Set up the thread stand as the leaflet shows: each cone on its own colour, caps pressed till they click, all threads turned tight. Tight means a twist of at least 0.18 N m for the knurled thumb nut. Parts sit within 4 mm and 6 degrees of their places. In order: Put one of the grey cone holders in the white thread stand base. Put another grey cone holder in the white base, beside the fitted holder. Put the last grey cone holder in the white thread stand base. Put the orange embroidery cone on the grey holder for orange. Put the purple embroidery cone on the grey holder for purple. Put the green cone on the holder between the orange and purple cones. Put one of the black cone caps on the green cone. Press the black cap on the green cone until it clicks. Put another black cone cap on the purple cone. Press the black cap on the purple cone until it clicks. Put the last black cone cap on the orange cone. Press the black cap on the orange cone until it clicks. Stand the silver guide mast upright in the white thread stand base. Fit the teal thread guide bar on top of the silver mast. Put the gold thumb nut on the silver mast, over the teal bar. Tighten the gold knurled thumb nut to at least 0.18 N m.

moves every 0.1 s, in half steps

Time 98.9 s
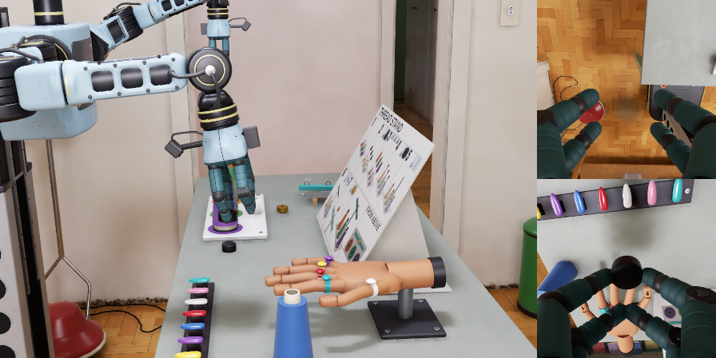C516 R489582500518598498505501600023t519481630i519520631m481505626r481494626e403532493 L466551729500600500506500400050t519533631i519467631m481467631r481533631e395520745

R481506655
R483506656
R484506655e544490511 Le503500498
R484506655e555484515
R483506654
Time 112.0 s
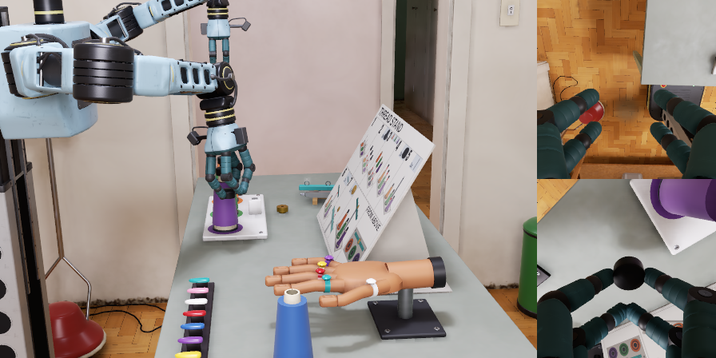C516 R483593571515598491555499584023t518483630i519522631m481505627r481495627e437529509 L466551729500600500506500400050t519533631i519467631m481467631r481533631e395520745

R490388580
R489416610
R489444630
R487468641
R486480647e570480624
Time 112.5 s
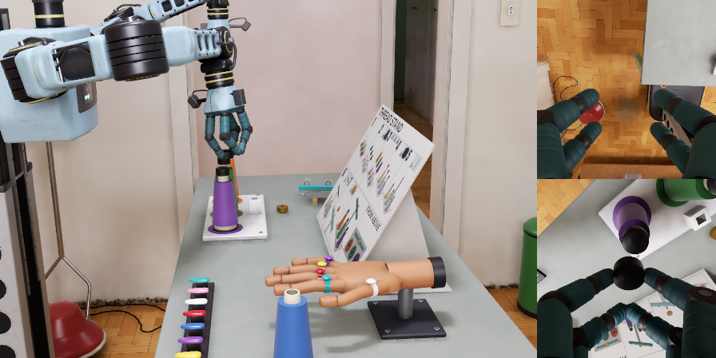C516 R481579593514598490555500584023t518483630i519522631m481505627r481495627e448522523 L466551729500600500506500400050t519533631i519467631m481467631r481533631e395521745

R485486650e561482633
R485488650e551486635
R484488648e539490639
R484488648e528496641
R484488648e517498642
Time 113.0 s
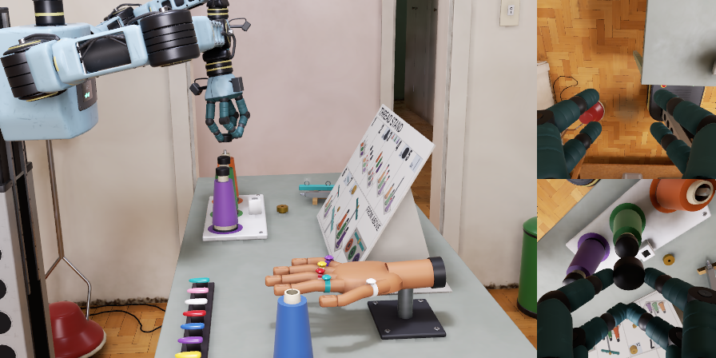C516 R479577621514599490555501584023t518483630i519522631m481505627r481495627e458519549 L466551730500600500506500400050t519533631i519467631m481467631r481533631e395521745

R484494645e506502645
R487516628e499514628
R489540606e494522607
R492552569
R496550537
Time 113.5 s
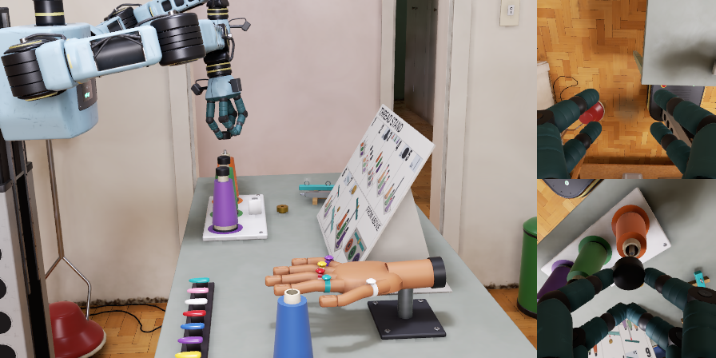C516 R477582643514599490555501584023t518483630i519522631m481505627r481495627e458521572 L466551730500600500506500400050t519533631i519467631m481467631r481533631e395521745

R499536513
hold
hold
hold
hold
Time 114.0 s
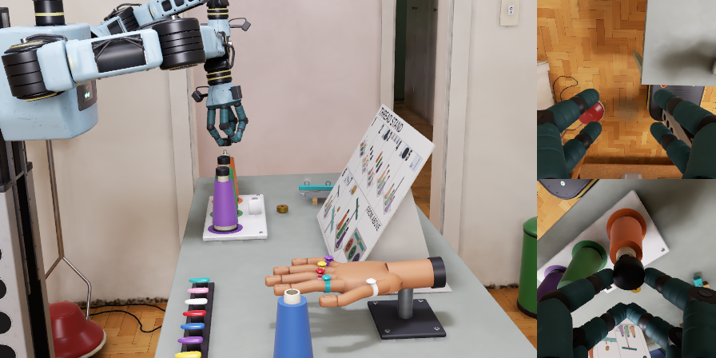C516 R477585644514599491555500584023t518483630i519522631m481505627r481495627e458523574 L466551729500600500506500400050t519533631i519467631m481467631r481533631e395521745

hold
hold
R497502495
R495504493
R495508493501500502500
R497510495t500522490i500462480
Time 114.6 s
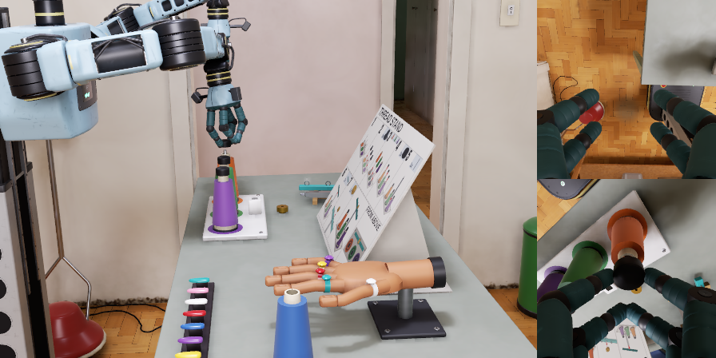C516 R477586644514599491555500584023t518483630i519522631m481505627r481495627e458524574 L466551729500600500506500400050t519533631i519467631m481467631r481533631e395521745

R498512497
R498512497
R498512497
R498512497
R498512497
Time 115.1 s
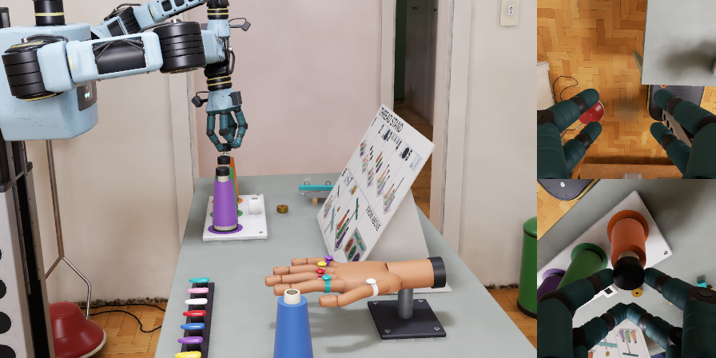C516 R477589644513599491555500584023t518483630i519522631m481505627r481495627e458525573 L466551729500600500506500400050t519533631i519467631m481467631r481533631e395521745

R498512497
R497512500
R497512500
hold
R499498498
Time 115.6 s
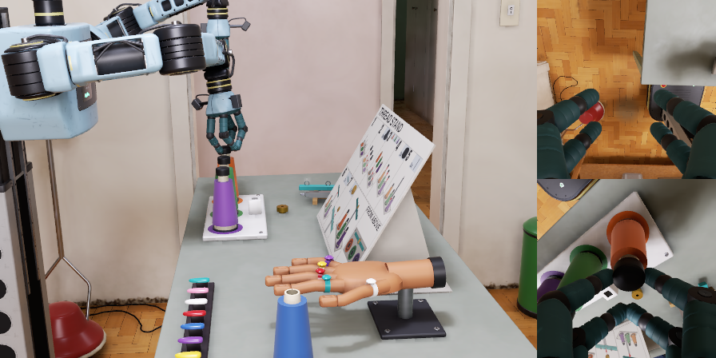C516 R476590644513599491555500584023t518483630i519522631m481505627r481495627e459526573 L466551729500600500506500400050t519533631i519467631m481467631r481533631e395521745

hold
hold
hold
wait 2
R498498497t500512496i500479492m500489494r500511494
Rt500499500i500499500m500501500r500501500
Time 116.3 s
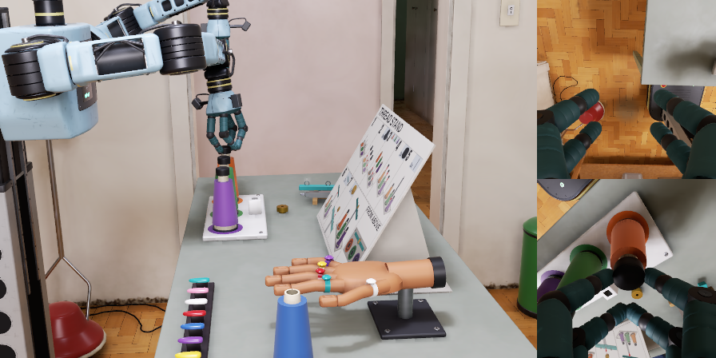C516 R476590644513599491555500584024t518482631i519522631m481506627r481495627e459526573 L466551729500600500506500400050t519533631i519467631m481467631r481533631e395521745

R498496497t500498500i500502500m500502500r500498500
R499494498t500496500i500504500m500504500r500496500
R499488498t500493500i500507500m500511502r500487502
R498480501t500493500m500514503r500485503
R498476501t500497500i500501500m500513503r500486503
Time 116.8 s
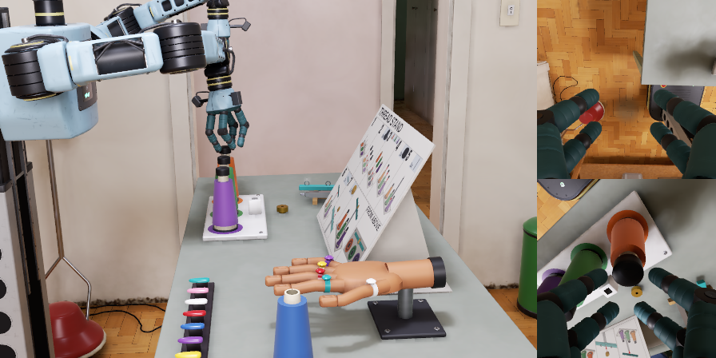C516 R477588644513599491555500584039t518474631i519529631m481517629r481482629e459525573 L466551729500600500506500400050t519533631i519467631m481467631r481533631e395521745

R498476501i500497500m500509502r500491502
R498482501m500506501r500495501
R497488500r500497501
hold
hold
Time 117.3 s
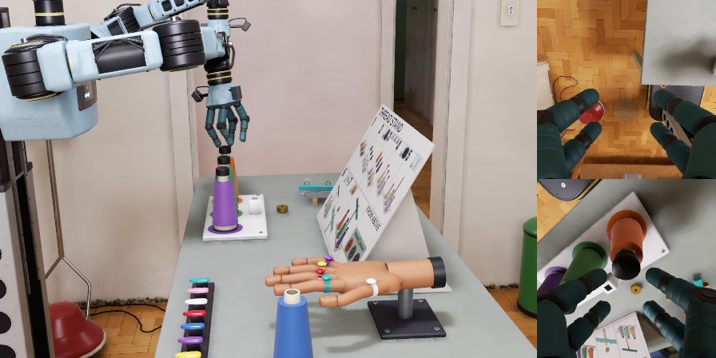C516 R477585644513599491555500584035t518475631i519526631m481525631r481475631e458524574 L466551729500600500506500400050t519533631i519467631m481467631r481533631e395521745

Rr500499500
hold
Rt500506500i500493499m500495500r500507499
Rt500512500i500487499m500489500r500512499
Rt500512500i500487500m500489500r500512500
Rt500505500i500495500m500495500r500505500
Rt500506498i500490497m500491497r500509497
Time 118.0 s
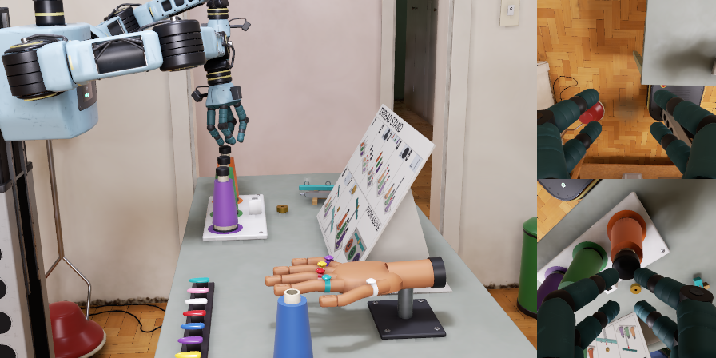C516 R477585644513599491555500584012t518486631i519514631m481515631r481486631e458524574 L466551729500600500506500400050t519533631i519467631m481467631r481533631e395521745

Rt500503500i500497500m500496500r500503500
Rt500506498i500490496m500491497r500509497
Rt500513494i500481490m500482491r500519491
R499500498t500502499i500496499m500497499r500503499
R499506498t500507498i500490496m500490496r500510496
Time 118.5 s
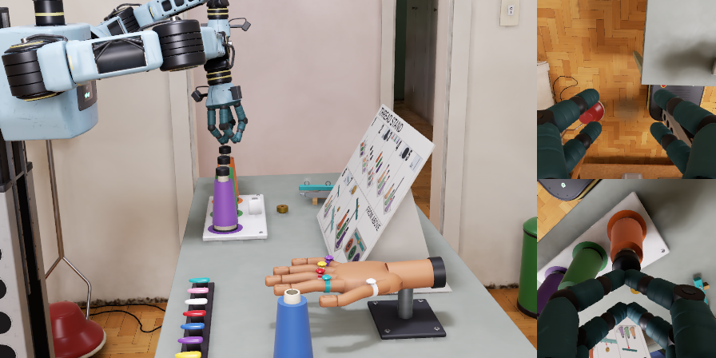C516 R477585644513599491555500584000t518493628i519505628m481506628r481495628e458524574 L466551729500600500506500400050t519533631i519467631m481467631r481533631e395521745

R499514498t500496502i500504502m500504502r500496502
R499520498t500499501i500501501m500501501r500499501
R499522498t500496502i500507503m500505503r500494503
R498524497m500503502r500496502
Rt500496502i500507503
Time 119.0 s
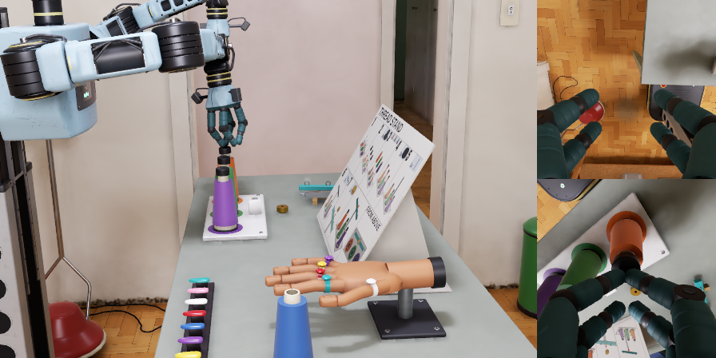C516 R476586645513599492555500584000t518491630i519506629m481510631r481490631e458525574 L465551729500600500506500400050t519533631i519467631m481467631r481533631e395521745

R500520497t501496502i500507503
Rt501495503i500508504
Ri500509504
Rt501494503i500510505
R500518497t501487503i500518505m500507500r500493500
R500510497t500473502i500532503m500517500r500483500
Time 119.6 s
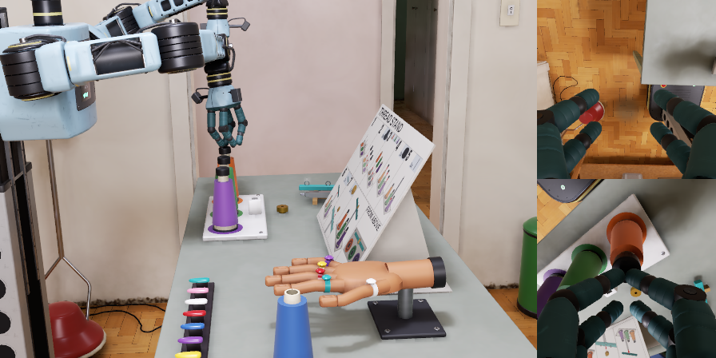C516 R476586645512599492555500584000t519491630i519507629m481511631r481489631e458525574 L465551729500600500506500400050t519533631i519467631m481467631r481533631e396521745

R500496497t500472501i500536503
R500470497t500489499i500540503
R499444498t500502499i500514501
R496436498t500507499i500495499
R495446496i500488500m500501500
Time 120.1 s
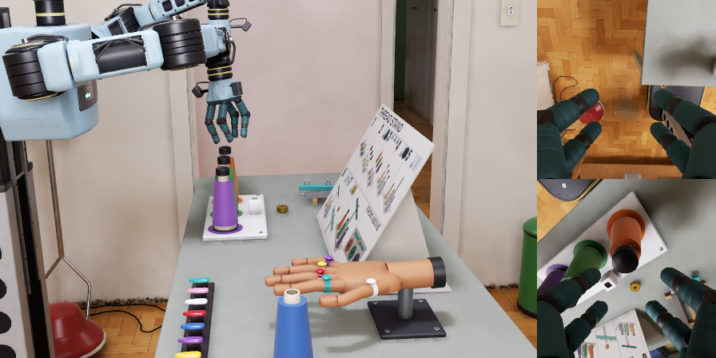C516 R477583645513599491555500584055t519468632i519540631m481527631r481473631e458523573 L466551730500600500506500400050t519533631i519467631m481467631r481533631e395521745

R496466498
hold
Ri500497500
R499496498
hold
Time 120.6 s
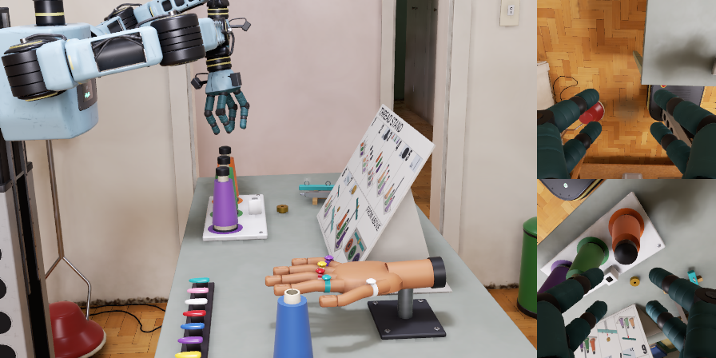C516 R477577645513599491555500584041t519471631i519529631m481528631r481472631e458521574 L466551730500600500506500400050t519533631i519467631m481467631r481533631e395521745

R498498497
hold
B506503500
B517507499
B530512498
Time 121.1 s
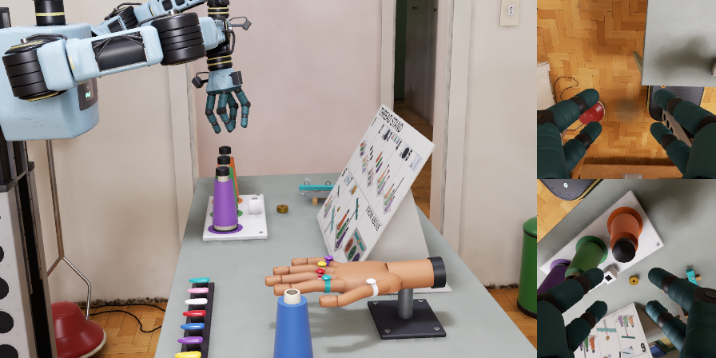C516 R477577645514599491555500584041t519471631i519528631m481528631r481472631e461521575 L466550730500600500506500400050t519533631i519467631m481467631r481533631e398521746

B540515498
B547518497
B550520497
B550520497
B546519498
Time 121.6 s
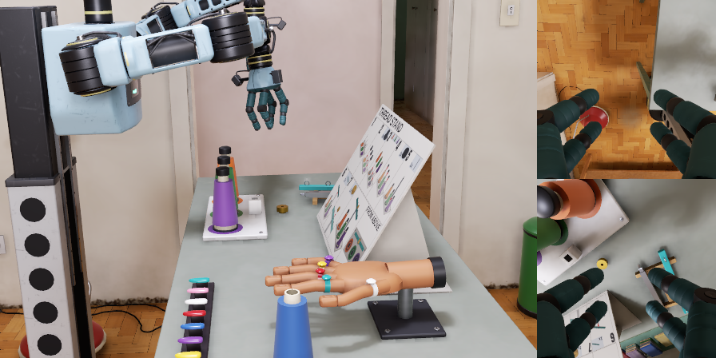C516 R503577656513599491555500583041t519471631i519528631m481528631r481472631e483521585 L494551741499600500505500400050t519533631i519467631m481467631r481533631e423521757

B539516498
B530512498
B518507499
hold
hold
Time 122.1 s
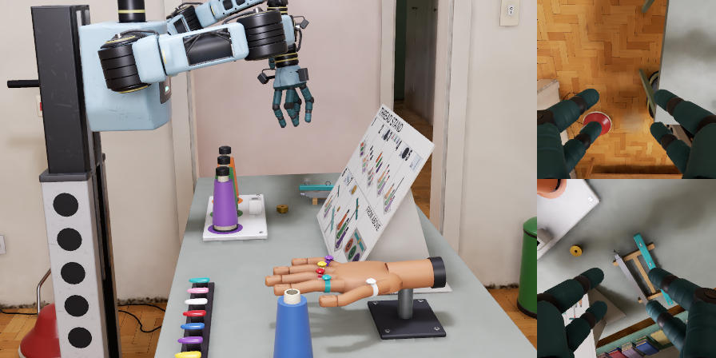C516 R517577661513599491556500583041t519471631i519528631m481528631r481472631e496521590 L507551746499600500505500400050t519533631i519467631m481467631r481533631e436521763

hold
hold
hold
hold
hold
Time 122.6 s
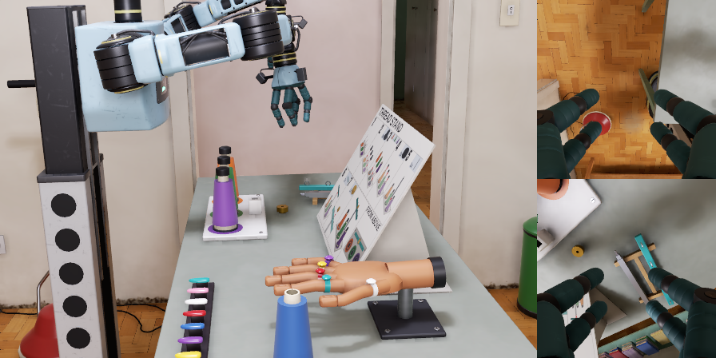C516 R516577661513599491556500583041t519471631i519528631m481528631r481472631e496521590 L506551746500600500505500400050t519533631i519467631m481467631r481533631e436521763

hold
R503510493500494500500t500504500i500496500m500496500r500504500
R515526487499488498500t500505500i500494500m500495500r500505500
R535556477499476498500t500505500
R553580467498464497500t500504499i500494498m500495499r500506499
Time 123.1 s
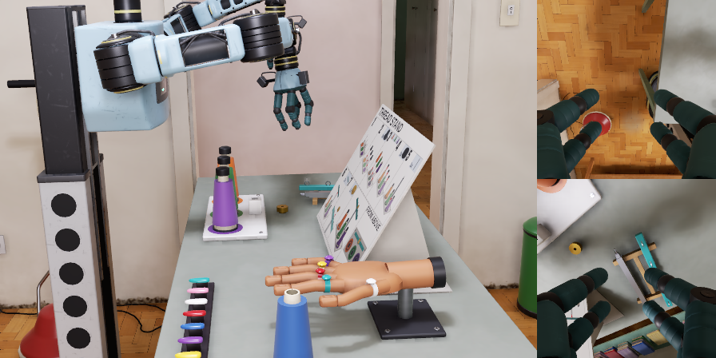C516 R517579660514599491553500585033t519475631i519524631m481524631r481475631e496523589 L506551746500600500505500400050t519533631i519467631m481467631r481533631e436521763

R566604458499454496500t500510497i500484495m500485495r500516495
R572616453499448496500t500501500i500500499m500499500r500501500
R572618450501448494500i500504501m500503501r500497501e507552465
R571614451499450496500
R558592461499462496500
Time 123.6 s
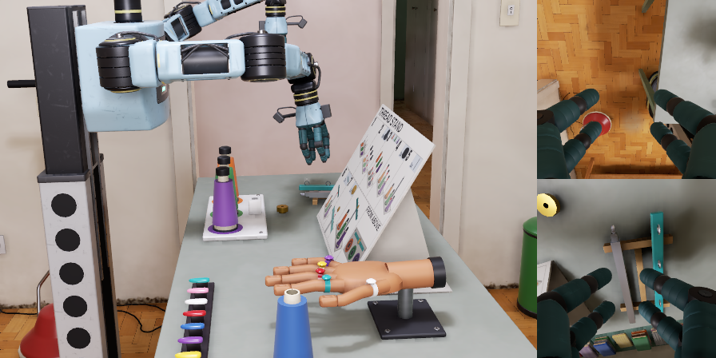C516 R532601652518598496522500597027t519478631i519521630m481521631r481480631e498533583 L506551746500600500505500400050t519533631i519467631m481467631r481533631e436521763

R542568470499474496500
R524540482
Rr500499500
hold
hold
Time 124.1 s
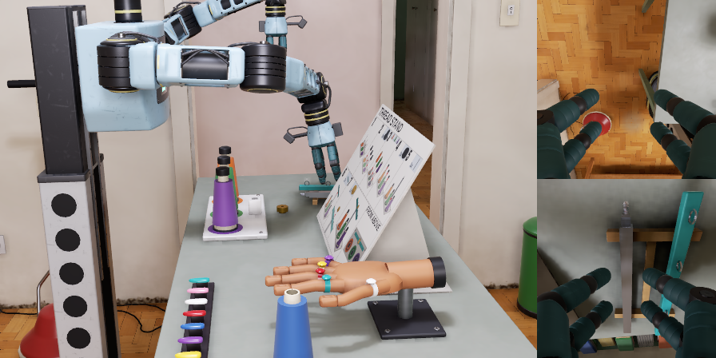C516 R537610648520598498511500599029t519478631i519523631m481522631r481478631e498537581 L506551746500600500505500400050t519533631i519467631m481467631r481533631e436521763

hold
R496510498
R494522499
R493542497
R496556498
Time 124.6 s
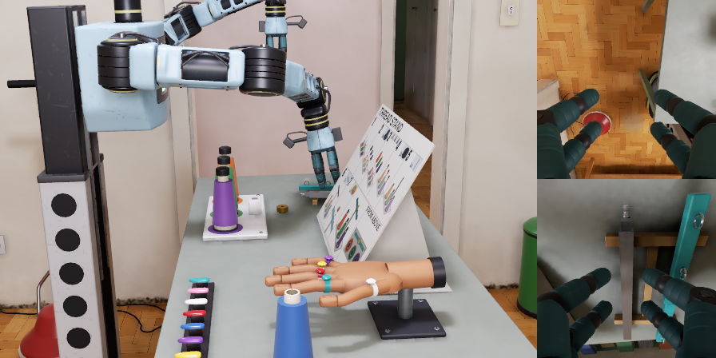C516 R537613648521598498511500599029t519478631i519523631m481522631r481477631e498538581 L506551746500600500505500400050t519533631i519467631m481467631r481533631e436521763

R496558498
R497548500
R496530498
hold
hold
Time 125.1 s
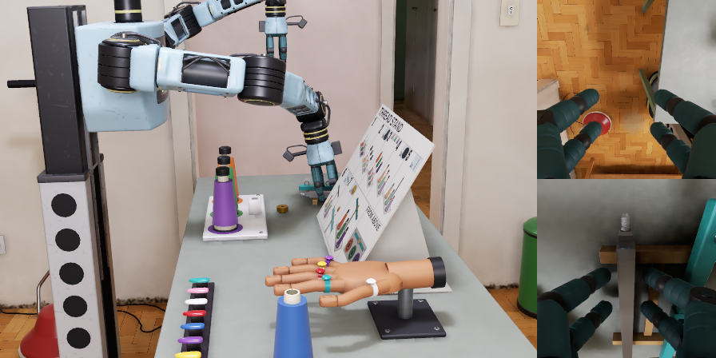C516 R537622648521598498511500599029t519478631i519523631m481522631r481477631e497543583 L506551746500600500505500400050t519533631i519467631m481467631r481533631e436521763

hold
hold
Rt500504500i500496500m500495500r500505500
hold
Rt500504500i500496500r500505500
Rt500504500i500496500m500495500r500505500
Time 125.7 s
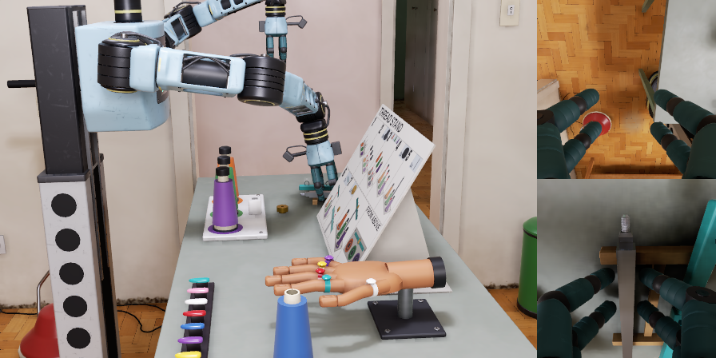C516 R537622648521598498511500599021t519482631i519519631m481518631r481482631e497543583 L506551746500600500505500400050t519533631i519467631m481467631r481533631e436521763

Rt500504500i500496500m500495500r500505500
Rt500504500i500496500r500505500
Rt500504500i500496500m500495500r500505500
Rt500504500i500496500m500498500r500505500
Rt499500500i500496500m500501500r500500499
Rt500504498i500494498m500492497r500508497
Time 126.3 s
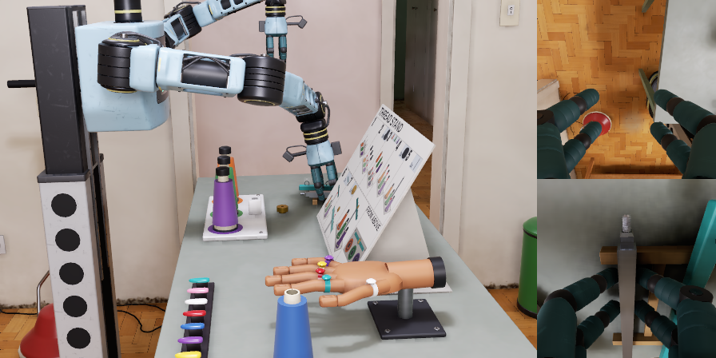C516 R537622648521598498511500599012t519487631i519514631m481515632r481487632e497543583 L506551746500600500505500400050t519533631i519467631m481467631r481533631e436521763

Rt500513494i500481491m500479490r500521490
Rt500521490i500470483m500468482r500531482
R499496498t500521488i500468480m500467479r500533479
R499484498t500520489
R499468498500502500500r500532480
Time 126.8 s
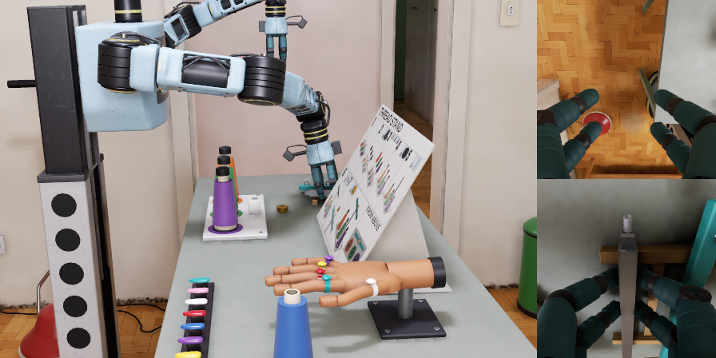C516 R537621648521598498511500599007t519489630i519513631m481513631r481489631e497543583 L506551746500600500505500400050t519533631i519467631m481467631r481533631e436521763

R499438498502508506500e504468495
R499408498502514513500e504460495
R500384497506526528500e503454500
R502372499509536540500
R500368497514546549500
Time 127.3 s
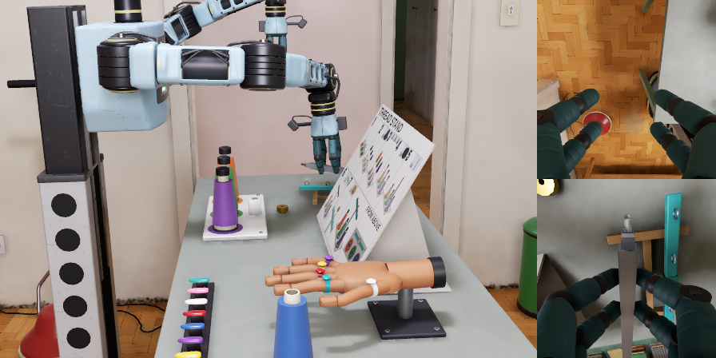C516 R537606648509600498522500597007t519489630i519513631m481513631r481489631e498536582 L506551746500600500505500400050t519533631i519467631m481467631r481533631e436521763

R500368497518548552500
R500368497521550554500
R499370496526550553500
R494376492529552551500
R488388487532552548500e502482472
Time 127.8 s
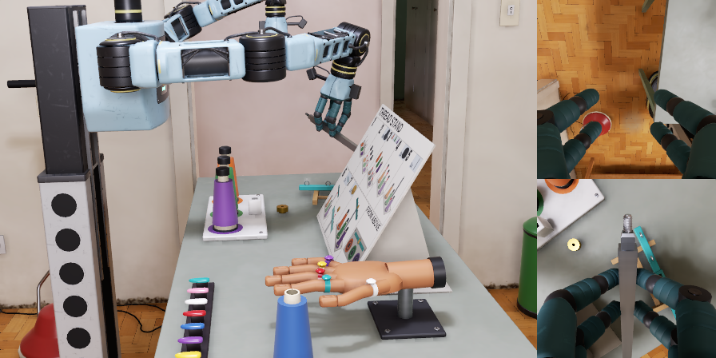C516 R537579648475595518556500583007t519489630i519513631m481513631r481489631e498531583 L506551746500600500505500400050t519533631i519467631m481467631r481533631e436521763

R476406480536552546500
R464424471539550543500
R447448461542550541500
R433470452544550537500
R415492443546552536500
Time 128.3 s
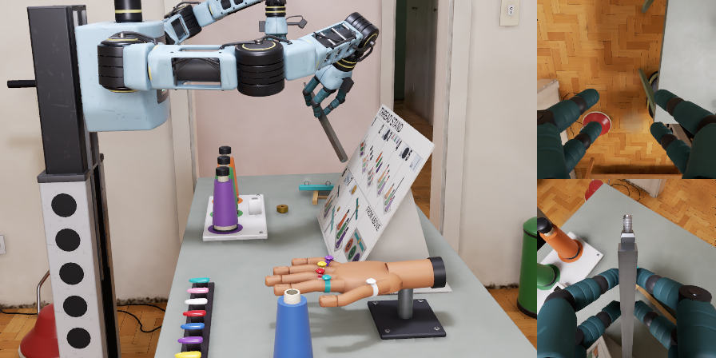C516 R529566643463577552580499560007t519489630i519513631m481513631r481489631e497534564 L506551746500600500505500400050t519533631i519467631m481467631r481533631e436521763

R401510436549552534500e419576319
R391522431551552530500e389574319
R385528430554550527500e363562328
R382530430555550525500
R382532432557548521500
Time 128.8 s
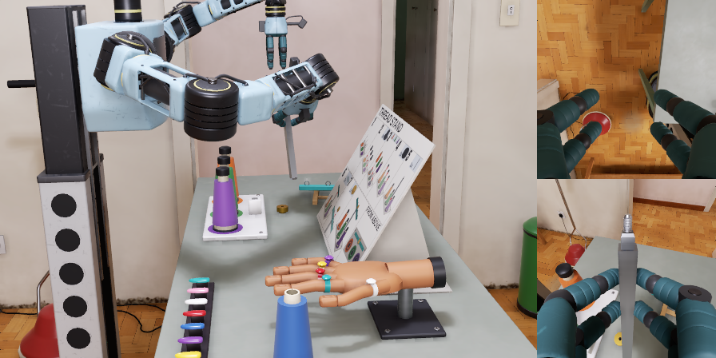C516 R511569633473551582595499532007t519489630i519513631m481513631r481489631e476547530 L506551746500600500505500400050t519533631i519467631m481467631r481533631e436521763

R386532434553548516500
R392530440550544511500
R413526452535534507500
R437520464522522504500
R462512478t500519491i500468480
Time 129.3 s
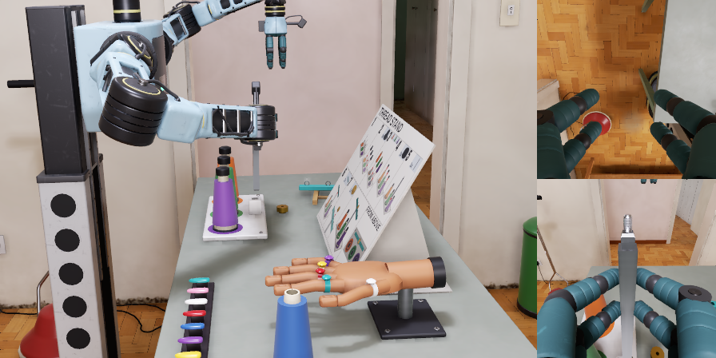C516 R492574622495522597600500505007t519489630i519513631m481513631r481489631e447545513 L506551746500600500505500400050t519533631i519467631m481467631r481533631e436521763

hold
hold
hold
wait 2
R497500500
R499502498499500498500
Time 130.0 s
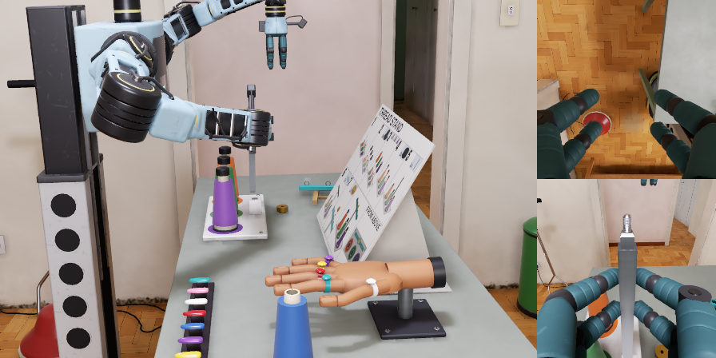C516 R491575621496521598600500504008t519489630i519513630m481512631r481489631e444543512 L506551746500600500505500400050t519533631i519467631m481467631r481533631e436521763

R499504498498500497500
R499508498
R499512498
R499514498
R499514498500502500500
